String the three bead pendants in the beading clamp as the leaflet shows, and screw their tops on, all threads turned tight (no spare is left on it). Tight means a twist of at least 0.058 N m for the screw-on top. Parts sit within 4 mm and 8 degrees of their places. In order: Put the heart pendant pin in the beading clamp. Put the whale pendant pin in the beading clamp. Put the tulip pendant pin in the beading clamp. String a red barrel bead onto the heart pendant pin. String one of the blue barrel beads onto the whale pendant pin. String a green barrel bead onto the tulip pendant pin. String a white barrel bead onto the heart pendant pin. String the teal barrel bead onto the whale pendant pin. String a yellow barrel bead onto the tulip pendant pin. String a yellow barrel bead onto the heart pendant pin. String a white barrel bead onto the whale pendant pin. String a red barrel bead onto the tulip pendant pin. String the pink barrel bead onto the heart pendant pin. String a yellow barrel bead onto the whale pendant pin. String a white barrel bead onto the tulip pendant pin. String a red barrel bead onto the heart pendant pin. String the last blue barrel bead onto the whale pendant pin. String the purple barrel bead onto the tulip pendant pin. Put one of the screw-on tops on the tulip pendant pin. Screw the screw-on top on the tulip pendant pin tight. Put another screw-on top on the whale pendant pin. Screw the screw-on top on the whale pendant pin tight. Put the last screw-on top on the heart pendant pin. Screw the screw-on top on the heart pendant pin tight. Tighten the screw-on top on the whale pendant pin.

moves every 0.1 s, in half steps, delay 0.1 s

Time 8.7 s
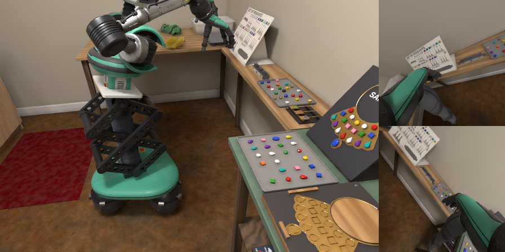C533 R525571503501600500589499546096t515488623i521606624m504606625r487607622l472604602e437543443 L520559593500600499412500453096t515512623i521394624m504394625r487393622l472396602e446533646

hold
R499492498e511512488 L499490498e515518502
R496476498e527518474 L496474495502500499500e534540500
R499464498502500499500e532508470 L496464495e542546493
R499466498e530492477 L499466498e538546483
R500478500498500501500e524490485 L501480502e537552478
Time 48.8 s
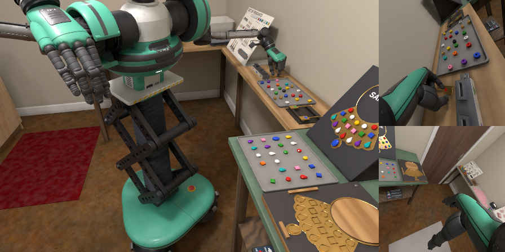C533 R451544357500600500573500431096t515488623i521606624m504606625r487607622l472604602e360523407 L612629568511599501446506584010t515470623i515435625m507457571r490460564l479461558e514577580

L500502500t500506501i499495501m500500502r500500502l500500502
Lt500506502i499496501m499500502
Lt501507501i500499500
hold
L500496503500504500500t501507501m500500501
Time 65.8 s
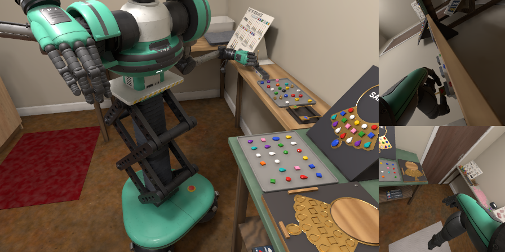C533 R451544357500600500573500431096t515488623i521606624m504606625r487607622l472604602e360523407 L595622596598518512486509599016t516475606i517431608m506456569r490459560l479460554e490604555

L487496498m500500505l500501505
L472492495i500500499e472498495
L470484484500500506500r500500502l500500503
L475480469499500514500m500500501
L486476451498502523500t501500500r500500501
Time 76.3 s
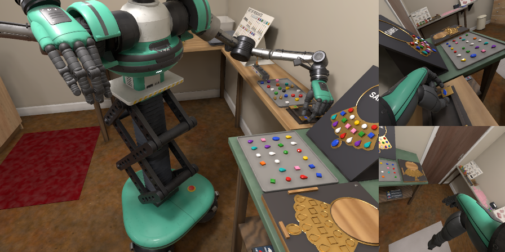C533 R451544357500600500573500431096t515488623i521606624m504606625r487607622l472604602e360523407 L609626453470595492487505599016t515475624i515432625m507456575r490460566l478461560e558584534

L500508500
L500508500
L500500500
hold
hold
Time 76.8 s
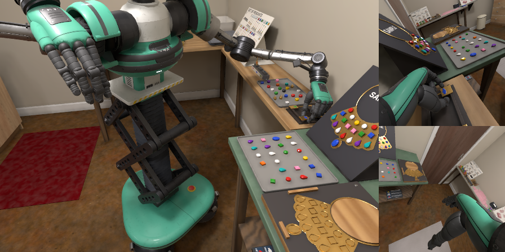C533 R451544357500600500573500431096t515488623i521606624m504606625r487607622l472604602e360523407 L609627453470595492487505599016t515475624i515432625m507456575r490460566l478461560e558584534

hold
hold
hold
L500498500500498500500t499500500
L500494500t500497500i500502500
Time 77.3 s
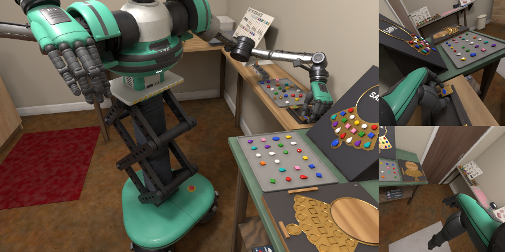C533 R451544357500600500573500431096t515488623i521606624m504606625r487607622l472604602e360523407 L609627453470595491486505599016t515475624i515432625m507456575r490460566l478461560e558584534

Lt500494500i500505500
hold
Lt500495500i500505500
Lt500498499i500503499
Lt501494498i501507498m500500497r500500498l501499498
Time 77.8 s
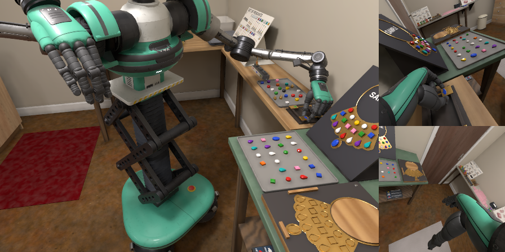C533 R451544357500600500573500431096t515488623i521606624m504606625r487607622l472604602e360523407 L609626453470595491486505599011t515471625i515435626m507456575r490460566l478461560e558584534

Lt501493498r500500497
Lt501492498i501507498m500500497l501500497
Lt500492498m500500497r500500497l500500497
Lm500500497r500500497
L500496500m500500497r500500497l500500498
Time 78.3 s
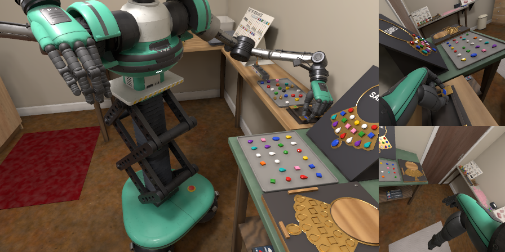C533 R451544357500600500573500431096t515488623i521606624m504606625r487607622l472604602e360523407 L609626453470595491486505599010t515471624i515436625m507456570r490460562l479460556e558584534

L500480500m500500497r500500497l501499498
L500462503
L499454511500500497500m500500497r500499498l500499498
L497456524500500494500
L494466548502500485500
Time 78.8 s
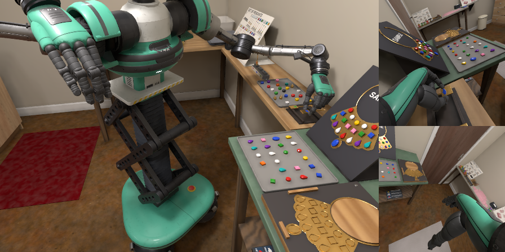C533 R451544357500600500573500431096t515488623i521606624m504606625r487607622l472604602e360523407 L608618456472596491486505599010t515470624i515436625m507456566r490459559l479459553e558581539

L490478567505500472500m500499499r500499499l500499499
L486488578504500468500
L482492580504502468500e455466595
L482494580504502468500e439494577
L483498584505500466500e423518564
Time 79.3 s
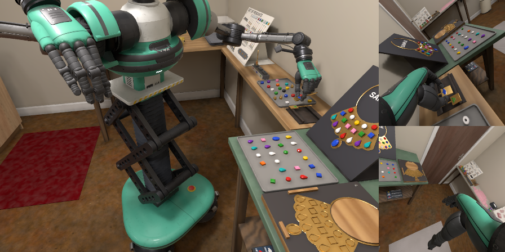C533 R451544357500600500573500431096t515488623i521606624m504606625r487607622l472604602e360523407 L606614476502600495488505599010t515470624i515436625m507455565r490459558l478458552e547575563

L485498590507500465500e411532553
L485498593507500465500
L486498594507500465500
L486500594508500467500
L486500594506498468500
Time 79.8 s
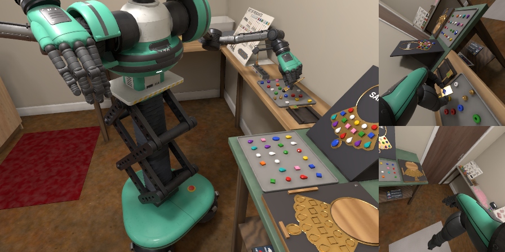C533 R451544357500600500573500431096t515488623i521606624m504606625r487607622l472604602e360523407 L603613500535594500490504599010t515470624i515436625m507455565r490459558l478458552e521584574

L485502595505498466500
L485502598505500466500
L484502601505500466500
L484502604505500466500
L484500604504498468500
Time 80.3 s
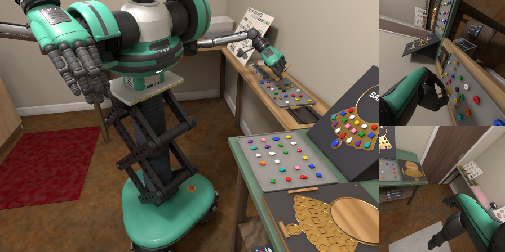C533 R451544357500600500573500431096t515488623i521606624m504606625r487607622l472604602e360523407 L600612527563578503491504600010t515470624i515436625m507455565r490459558l478458552e491588574

L486500605504498468500
L484502604505500466500e431504473
L486502602505500466500e447506472
L487502604505500466500
L487506598505500469500
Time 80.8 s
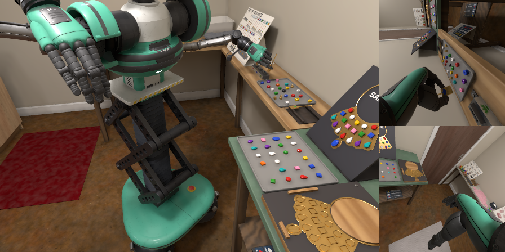C533 R451544357500600500573500431096t515488623i521606624m504606625r487607622l472604602e360523407 L596611556584554505491503600010t515470624i515436625m507455565r490459558l478458552e474591566

L488510590505500472500
L490514583505500475500
L492518576503500479500
L494516561501500483500e520522483
L496512544502500487500
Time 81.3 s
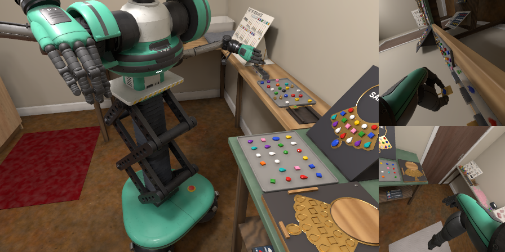C533 R451544357501600500573499431096t515488623i521606624m504606625r487607622l472604602e360523407 L594614577594534506492503600010t515470624i515436625m507455565r490459558l478458552e476597559

L498508525502498493500
L499504511t502493498r500499499
L500500503
L498500501
hold
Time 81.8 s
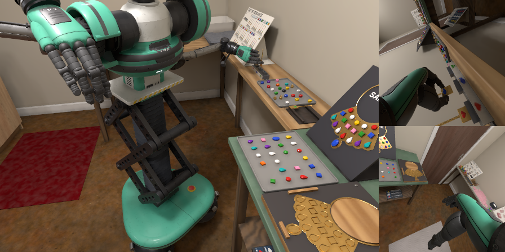C533 R451544357500600500573500431096t515488623i521606624m504606625r487607622l472604602e360523407 L593615581595531507492502600010t516470624i515436625m507455565r490458557l478458552e477598558

hold
hold
hold
hold
L501502502502502499500
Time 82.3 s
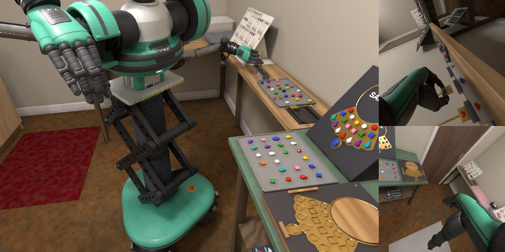C533 R451544357500600500573500431096t515488623i521606624m504606625r487607622l472604602e360523407 L593615581595531507492502600010t516470624i515436625m507455565r490458557l478458552e477598558

L501506502503504500500t500493498
L501508502503504500500
L501510502503502500500
L501508502503500500500
L500506500
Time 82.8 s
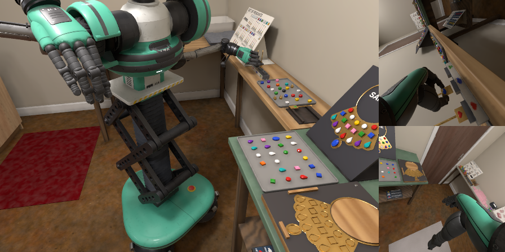C533 R451544357500600500573500431096t515488623i521606624m504606625r487607622l472604602e360523407 L594617581595531506494500600010t516471624i515436625m507455565r490458557l478458552e478598559

L500506500
L500508500
L500508500t499493499
L500508500
L500508500
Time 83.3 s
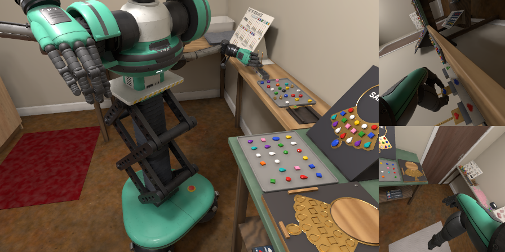C533 R451544357500600500573500431096t515488623i521606624m504606625r487607622l472604602e360523407 L594619581595531506494500600010t515470624i515436625m507455565r490458557l478458552e479599558

L500510500
L500508500
L500504500
hold
hold
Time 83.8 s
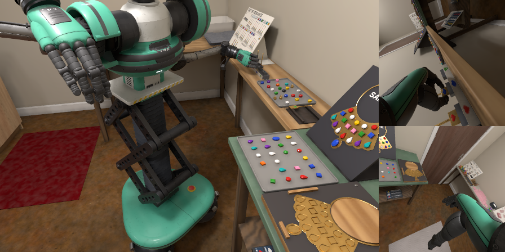C533 R451544357500600500573500431096t515488623i521606624m504606625r487607622l472604602e360523407 L594621581595531506494500600010t515470624i515436625m507455565r490458557l478458552e479599558

hold
Lt500497499i500503499
Lt500501500i500499500
Li500499500
Lt500502500i500498500
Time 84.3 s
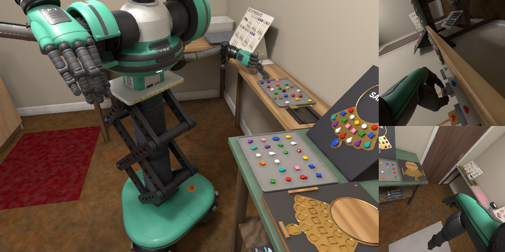C533 R451544357500600500573500431096t515488623i521606624m504606625r487607622l472604602e360523407 L594621581595531506494500600012t515472624i515434625m507455565r490458557l478458552e479599558

Lt500502500i500498500
Lt500504500i500497500
L500500500m500501502r500500502l500500501
Lm500501505l500502503
Lm500500506r500502506l500501503
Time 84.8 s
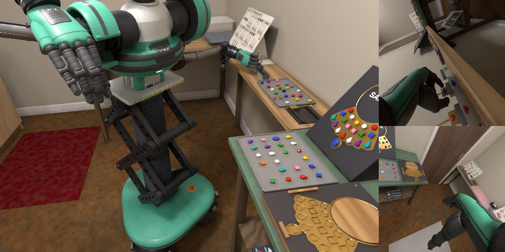C533 R451544357500600500573500431096t515488623i521606624m504606625r487607622l472604602e360523407 L594621581595531506494500600017t515475624i515431625m507456567r490458559l478459553e479599558

Lt500501500m499500506l501503504
L486494499m499500505r499500504l501501503
L468488496r500500502l501501503
L463484482500500506500m500500502r500500502
L476482460498500515500l500500502
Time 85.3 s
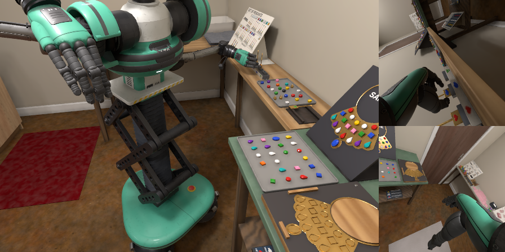C533 R451544357500600500573500431096t515488623i521606624m504606625r487607622l472604602e360523407 L588619580594532506494499600018t515476624i515430625m506456574r490459564l479461558e474598556

L493484437498500525500r500500502
L510486420496500532500e483470526
L518486410495500536500
L518486408495500536500
L516486406495500536500
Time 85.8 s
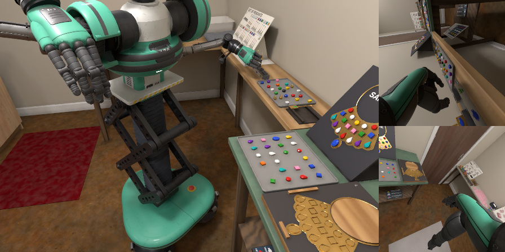C533 R451544357500600500573500431096t515488623i521606624m504606625r487607622l472604602e360523407 L590616558581559505493501600018t515476624i515430625m506456574r490459566l479461560e471591563

L519486404496500538500
L522488404496500538500
L524488405495498536500t500499500i500501500
L523488408495498536500t500496499i500503499r500500499
L522490409495498536500t500499500i500501500r500501500
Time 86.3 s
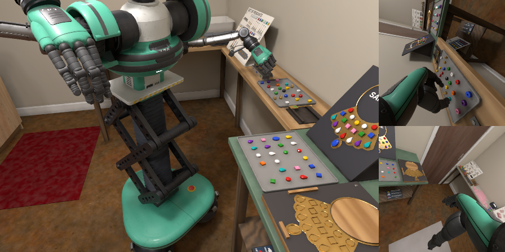C533 R451544357500600500573500431096t515488623i521606624m504606625r487607622l472604602e360523407 L595614532555583503492501600017t515475624i515431625m506456574r490459566l479461560e489585576

L523492417495498536500t500497500i500502500
L524494424495500536500t501494499i501506499m500500497r500500498l500500498
L525496428493500538500t500501500i499500500m500500499r500500499l501500500e609474503
L525496431493498538500t500502500i499499500m500500501r500500501
L525496431495498536500r500500501l500500501
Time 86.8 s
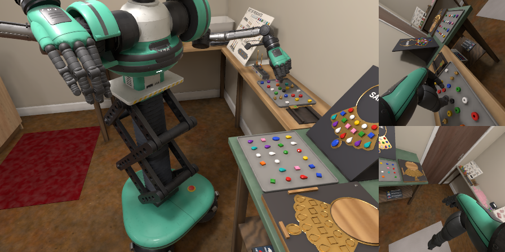C533 R451544357500600500573500431096t515488623i521606624m504606625r487607622l472604602e360523407 L600614511523597500490503599013t515473624i515433625m506457573r490460565l479461559e519579578

L525498428495500536500
L528500420495500536500
L530504413493500535500e608438462
L526506427492498531500e590430464
L519508449494498524500
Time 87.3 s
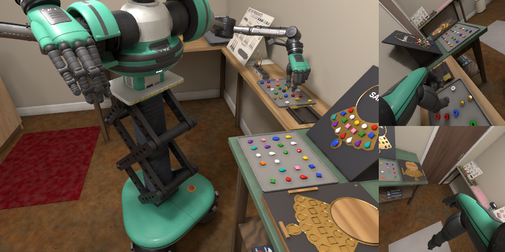C533 R451544357500600500573500431096t515488623i521606624m504606625r487607622l472604602e360523407 L606614490489599496489503599015t515474624i515432625m506456574r490460566l479461559e547564569

L513506463494498518500
L511508467496498517500e529510464
L510514460494498518500e522552452
L508522451494500518500
L501522459
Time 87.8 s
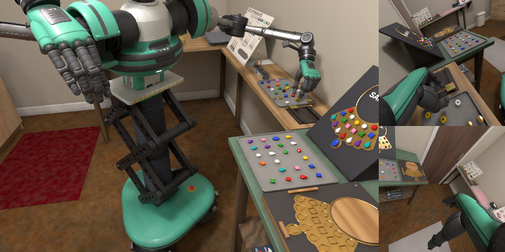C533 R451544357500600500573499431096t515488623i521606624m504606625r487607622l472604602e360523407 L608618480471595492486504599015t515474624i515432625m506456574r490460566l479461559e555568558

L496518471500500503500
L497510487
L499504496
hold
hold
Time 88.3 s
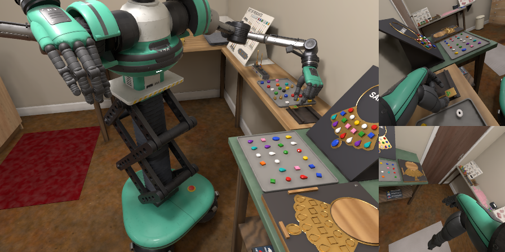C533 R451544357500600500573500431096t515488623i521606624m504606625r487607622l472604602e360523407 L608620476470595492486504599015t515474624i515432625m506456574r490460566l479461559e556571554

hold
hold
hold
L497502500
L497506500
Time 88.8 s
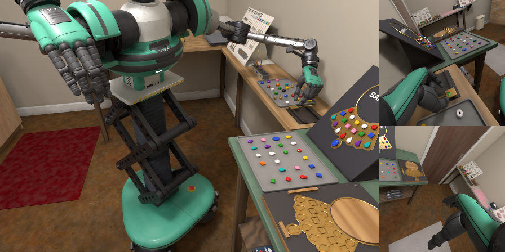C533 R451544357500600500573500431096t515488623i521606624m504606625r487607622l472604602e360523407 L608621476470595492486504599015t515474624i515432625m506456574r490460566l479461559e556571554

L496508498
L496510498
L494510500
L494510500
L496510498
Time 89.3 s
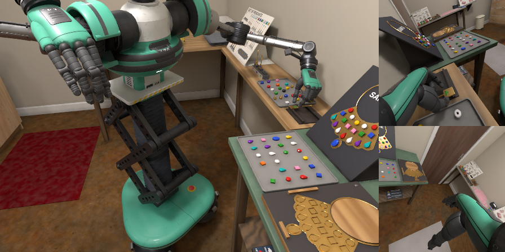C533 R451544357500600500573500431096t515488623i521606624m504606625r487607622l472604602e360523407 L607623475470595492486504599015t515474624i515432625m506456574r490460566l479461559e555572555

L499510498
L499510498
L497510500
L498510501
L500510500
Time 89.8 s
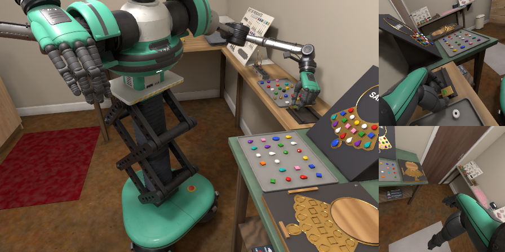C533 R451544357500600500573500431096t515488623i521606624m504606625r487607622l472604602e360523407 L606626475470595492486504599015t515474624i515432625m506456574r490460566l479461559e555573554

L500508500
L500508500
L500508500
L500510500
L498500501
